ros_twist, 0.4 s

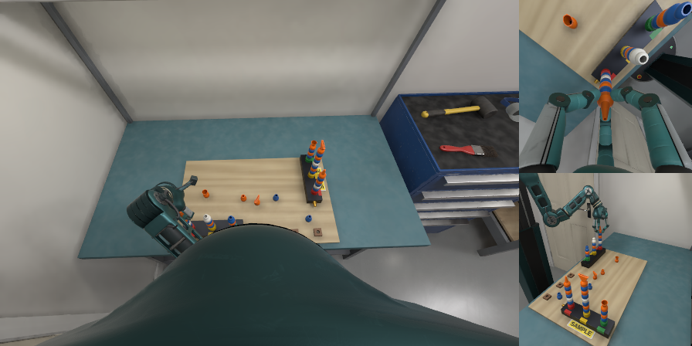R 357 239 189, 1 0 -100, -98 -18 -1, 18, tips 0 -17 151, 15 8 150, -15 9 150. Base. Camera 94 -6 868, 51 -3 -86, -5 -100 0

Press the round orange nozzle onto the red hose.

twist: {linear: {x: 0.001, y: 0.000, z: 0.005}, angular: {x: 0.01, y: -0.01, z: 0.00}}
gripper: {position: 0.019}
thumb: {thumb_x: 0.000, thumb_y: 0.000, thumb_z: 0.000}
index: {index_x: 0.000, index_y: 0.000, index_z: 0.000}
middle: {middle_x: 0.000, middle_y: 0.000, middle_z: 0.000}
cmd_vel: {linear: {x: 0.000, y: 0.000}, angular: {z: 0.000}}
